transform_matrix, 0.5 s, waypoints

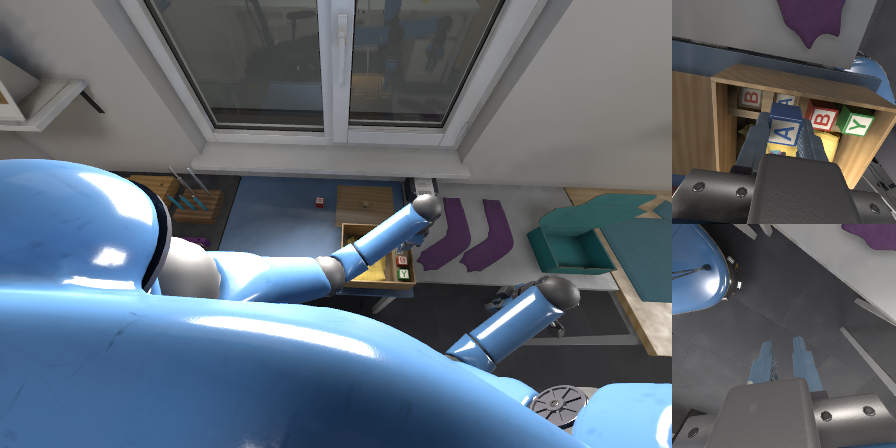R 362 -423 93, 0 0 -100, 87 -50 0, 22. L 475 -100 120, 0 0 -100, -96 -28 0, 33. Base. Camera 92 21 846, 45 16 -88, 33 -94 0
right matrix: 0.495 0.869 -0.001 0.362 0.869 -0.495 0.000 -0.423 -0.001 -0.001 -1.000 0.093; gripper: 0.022
left matrix: 0.277 -0.961 0.000 0.475 -0.961 -0.277 0.001 -0.100 -0.001 0.000 -1.000 0.120; gripper: 0.033
base: 0.000 0.000 0.000

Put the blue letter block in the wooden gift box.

left matrix: 0.277 -0.961 0.001 0.474 -0.961 -0.277 0.000 -0.100 0.001 -0.001 -1.000 0.093; gripper: 0.026
